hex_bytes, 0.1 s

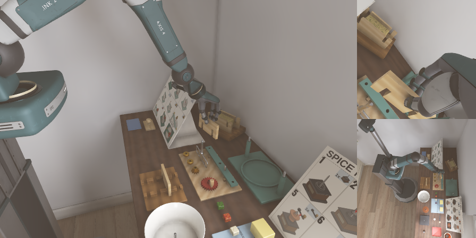R 112 451 774, 4 100 -8, 89 0 46, 5, tips 15 36 124, 24 56 125, 7 57 125. Base. Camera 1456, -1 50 87, 100 2 0

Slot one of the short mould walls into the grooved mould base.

800800800800800800FFF800800800800800800800800800986808898
